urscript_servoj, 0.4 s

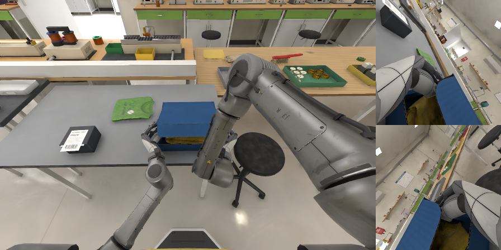R joints 93 10 -140 113 -156 116 83, 576 -139 115, 92 39 1, 39 -92 -10, 2, tips 18 48 133, 29 65 138, 6 67 138, -12 50 129. L joints -4 8 -34 105 -76 -49 173, 576 129 114, 92 -38 1, -38 -92 10, 2, tips 18 -46 132, 28 -63 137, 7 -66 137, -11 -52 129. Torso joints 727. Base. Head 0 49. Camera 132 0 623, 66 0 -75, 0 -100 0
servoj([1.6314, 0.1665, -2.4372, 1.9684, -2.7149, 2.0256, 1.4450]) # right
rq_move(250) # right
set_thumb([0.018, 0.048, 0.133]) # right
set_index([0.029, 0.065, 0.138]) # right
set_middle([0.006, 0.067, 0.138]) # right
set_ring([-0.012, 0.050, 0.129]) # right
servoj([-0.0749, 0.1335, -0.5917, 1.8364, -1.3187, -0.8574, 3.0132]) # left
rq_move(250) # left
set_thumb([0.018, -0.046, 0.132]) # left
set_index([0.028, -0.063, 0.137]) # left
set_middle([0.007, -0.066, 0.137]) # left
set_ring([-0.011, -0.052, 0.129]) # left
set_torso([0.727])
set_base([0.000, 0.000, 0.0000])
set_head([0.0013, 0.8503])

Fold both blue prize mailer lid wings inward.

servoj([1.6421, 0.1727, -2.4459, 1.9917, -2.7285, 2.0059, 1.4464]) # right
rq_move(241) # right
set_thumb([0.018, 0.045, 0.132]) # right
set_index([0.028, 0.068, 0.137]) # right
set_middle([0.007, 0.070, 0.137]) # right
set_ring([-0.012, 0.054, 0.129]) # right
servoj([-0.0821, 0.1537, -0.5930, 1.8602, -1.2712, -0.8318, 2.9813]) # left
rq_move(241) # left
set_thumb([0.018, -0.043, 0.132]) # left
set_index([0.028, -0.065, 0.136]) # left
set_middle([0.007, -0.069, 0.136]) # left
set_ring([-0.011, -0.055, 0.129]) # left
